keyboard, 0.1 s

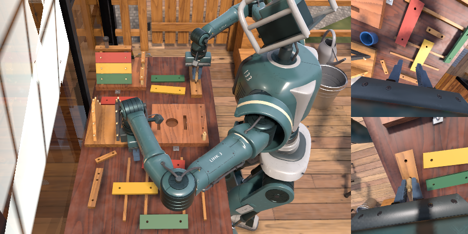R 115 1031 1245, 0 100 0, -100 0 -2, 14. L -117 951 741, 0 100 0, 17 0 -99, 36. Base. Camera 1098, 1 72 69, 100 -2 0

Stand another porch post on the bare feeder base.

R> d1 r6 s21 x5
